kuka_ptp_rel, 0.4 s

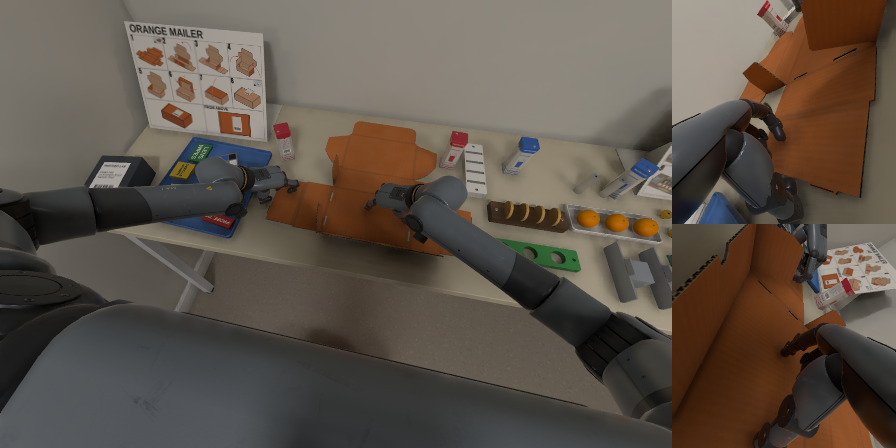R joints 28 36 -55 96 44 -41 -24, 549 -35 18, 26 -3 -96, 28 96 4, 67, tips 17 -11 121, 28 100 125, 6 44 75, -13 40 67. L joints 28 69 -68 97 54 -9 -3, 552 277 5, 22 1 -97, -66 74 -14, 28, tips 16 -15 108, 27 -76 109, 6 -44 75, -13 -40 67. Torso joints 734. Base. Camera 111 14 672, 49 10 -87, 21 -98 0

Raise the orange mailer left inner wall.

R: PTP_REL {A1 -0.08, A2 0.09, A3 0.03, A4 0.13, A5 -0.03, A6 0.02, A7 0.02}
R: GRIP(51.6)
L: PTP_REL {A1 -1.12, A2 0.21, A3 2.03, A4 1.66, A5 -1.83, A6 -1.69, A7 1.41}
L: GRIP(28.5)
L: SET_thumb({thumb_x 0.9, thumb_y 0.6, thumb_z 0.5})
